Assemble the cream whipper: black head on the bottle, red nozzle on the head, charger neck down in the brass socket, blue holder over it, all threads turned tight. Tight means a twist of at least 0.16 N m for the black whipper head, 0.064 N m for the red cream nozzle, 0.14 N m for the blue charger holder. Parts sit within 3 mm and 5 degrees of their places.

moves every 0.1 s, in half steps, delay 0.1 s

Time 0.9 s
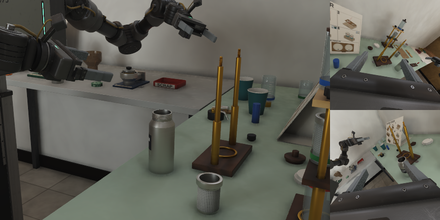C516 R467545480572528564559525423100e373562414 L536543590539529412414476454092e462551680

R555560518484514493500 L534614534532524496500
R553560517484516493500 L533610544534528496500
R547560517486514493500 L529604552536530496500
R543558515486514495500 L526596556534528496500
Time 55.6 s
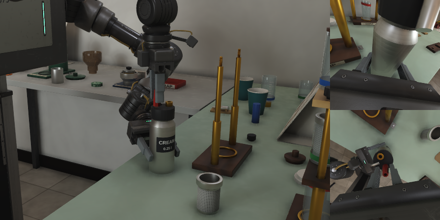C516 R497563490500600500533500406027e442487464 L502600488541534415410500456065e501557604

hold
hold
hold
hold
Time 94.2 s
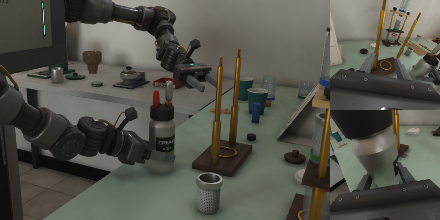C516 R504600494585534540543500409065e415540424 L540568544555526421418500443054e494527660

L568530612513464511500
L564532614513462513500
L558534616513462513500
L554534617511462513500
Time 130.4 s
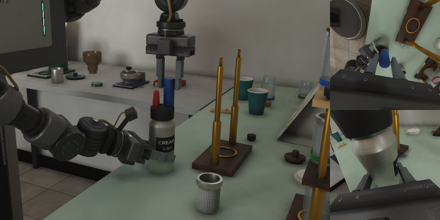C516 R504600494585534540542500409065e415540424 L504556494500600500600500494035e487474553

L500498500500382500500e500500500
L500500500500390500465
L498502502500430500500
L500500502500472502500
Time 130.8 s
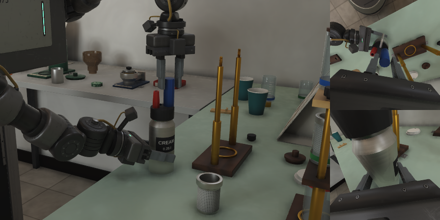C516 R504600494585534540543500409065e415540424 L504556494500600500580500559026e488475553

hold
L500500500
hold
hold
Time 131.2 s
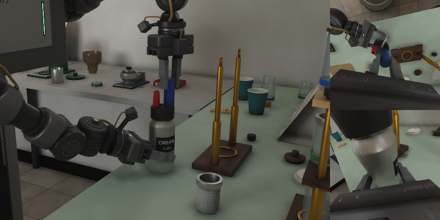C516 R504600494585534540542500409065e415540424 L504556494500600500577500564025e488476553

L500500502500548500500e492484501
L500500502500596500500
L498500500500618500500
L500500500500620500500
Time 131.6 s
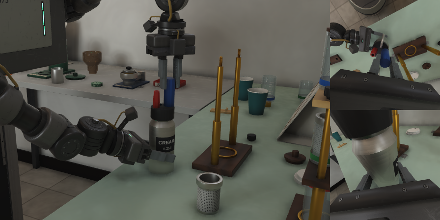C516 R504600494585535540542500409065e415540424 L504556494500600499597501526025e486472553

L500500500500620500500e480470497
L500500502500620500500
L500500502500618498500e490486499
L500500500500620498500e498498500
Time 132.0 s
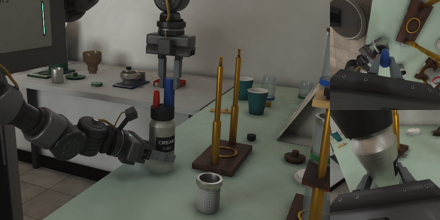C516 R504600494585534540542500409065e415540424 L504556494500600500582500443025e483467553

L502500500500618500500e500502500
L502500500500618500500e500500500
L500500502500618500500e502502502
L500500500500620500500e502502502
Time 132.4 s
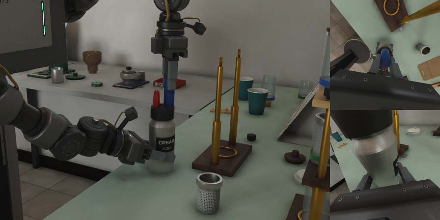C516 R504600494585534540542500409065e415540424 L504556494499600500511500401025e483468553

L500500500498620500500
L500500500498620500500e498496500
L500500500498616500500e502502502
L500500500500618500500e504506502
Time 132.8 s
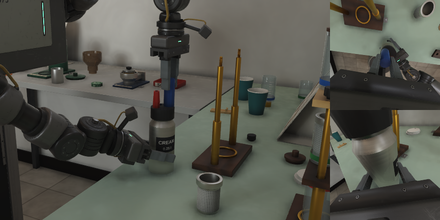C516 R504600494585534540542500409065e415540424 L504556494500600500425500434025e483467553

L502500500500618500500e502502502
L500500500498620500500e504502502
L500500500498620500500
L500500500500612500500e498498500
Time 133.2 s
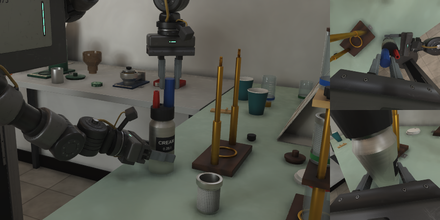C516 R504600494585534540542500409065e415540424 L504556494500600500400500503025e483467553

L500500500500584500500
L500500500500548500500e504504502
L500500500500530500500
L500500500500526500500
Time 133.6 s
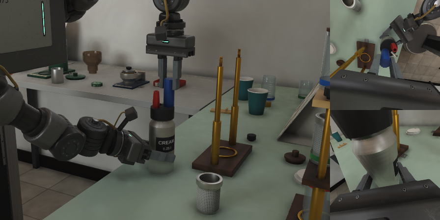C516 R504600494585534540542500409065e415540424 L504556494500600500415500553025e483467553

L500500500500526500500
L500500500500526500500
L500500500500526500500e504506502
L500500500500526500500
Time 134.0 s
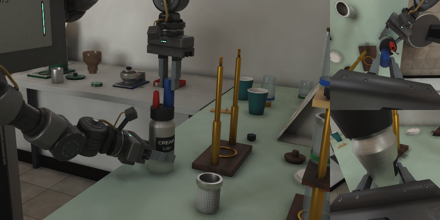C516 R504600494585534540542500409065e415540424 L504556494500600500427500568025e483467553

L500500500500528502500
L500500500500528500500
L498500500500528500500
L500500500500526500500e502500502
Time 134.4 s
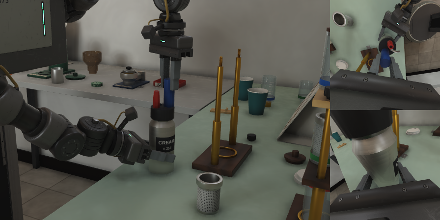C516 R504600494585534539542500409065e415540424 L504556494500600500441500581025e482467553

L500500500500522502500
L500500500500514502500
L498500500500510500500
L498500500500510500500e504506502
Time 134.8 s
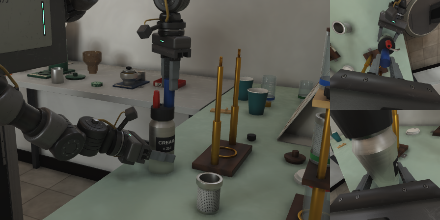C516 R504600494585534539542500409065e415540424 L504556494500600500452500587025e482467553

L500500500500510502500e506508502
L500500500500512502500
R500500500500500500500 L500500500500498500500
hold
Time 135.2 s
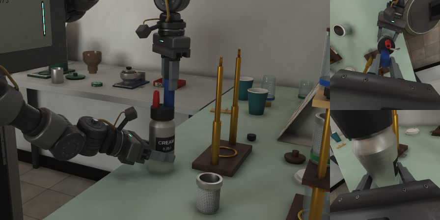C516 R504600494586534538541500409065e415540424 L504556494500600500456500590025e483468553

hold
hold
hold
R500500500500500500534 L500500500500498498514
hold
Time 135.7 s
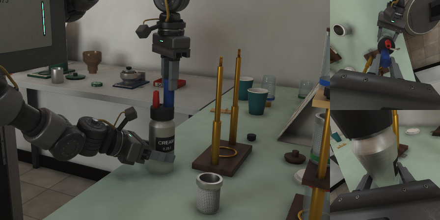C516 R504600494585534539542500409065e415540424 L504556494500600500454500589025e483468553

hold
L500500500500500500500
hold
hold
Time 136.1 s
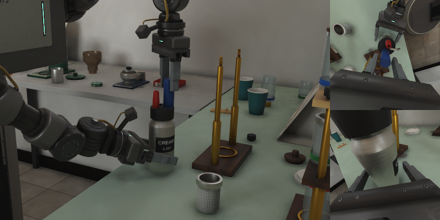C516 R504600494585534539542500409099e415540424 L504556494500600500454500589039e483468553

R496498498 L500492500
R490496495 L500474502
R479490491 L496450504492494505500
R467486486 L491428509477482512500
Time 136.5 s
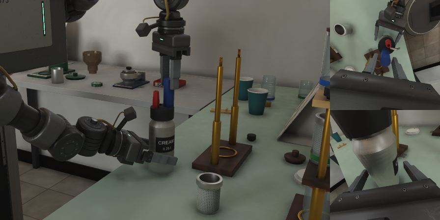C516 R503599493585534539542500409099e413539422 L504553494500600499453500588039e483465555

R461484485e460504471 L487420519463470520500
R461484485e452506467 L486420533454462531500
R459482483498500502500 L491438543452458537500
R455478479496500506500 L503472548451458543500
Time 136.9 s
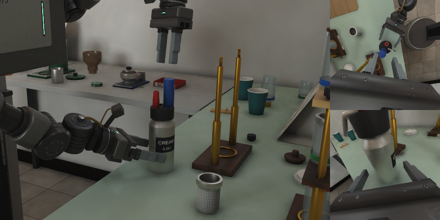C516 R495596490585535539542500409099e404539416 L501537498487595471434513574039e497464585

R452472477497500508500 L513512543453460547500
R452468477497500510500 L524546530455464549500
R459468483497500510500 L527558520461470547500e539630608
R471472486497500508500 L523548517472478536500e519596575
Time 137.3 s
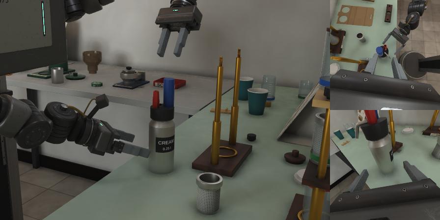C516 R485590485583541538541500409099e398530409 L505541506472573438413508548039e509488614

R481480491 L515528515483488521500
R490490495498500502500 L507512508493496509500
hold
hold
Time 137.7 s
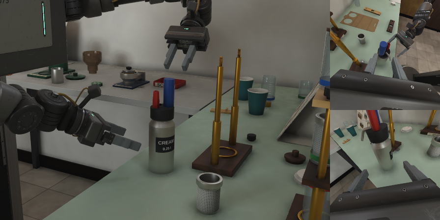C516 R481586483582544537541499409099e396527408 L508546509468562428409501541039e510495620

L500500498500500500500
hold
hold
R502500502
hold
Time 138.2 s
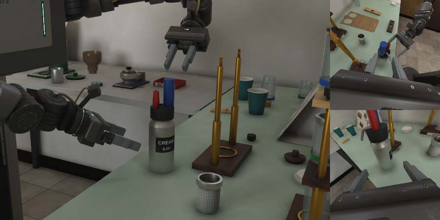C516 R481587484582544537541499409099e396527408 L508546508468562428409501541039e510495620

hold
hold
hold
hold
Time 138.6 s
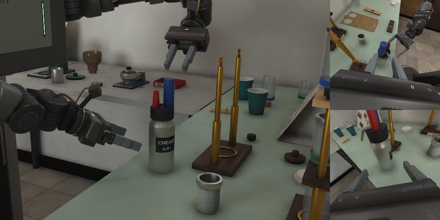C516 R482587484582544537541499409099e397527408 L508546508468562428409501541039e510495620

hold
hold
hold
hold
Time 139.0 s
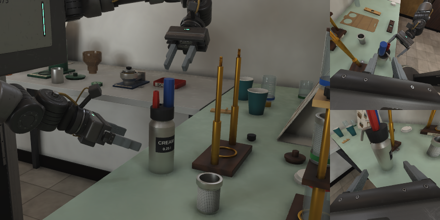C516 R482587484582544537541500409099e397527408 L508546508468562428409501541039e510495620

hold
hold
hold
hold
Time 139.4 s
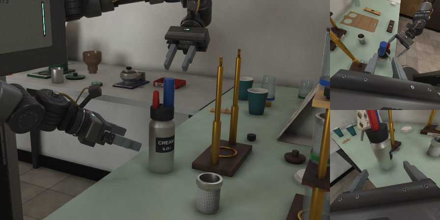C516 R482587484582544537541499409099e397527408 L508546508468562428409501541039e510495620

done
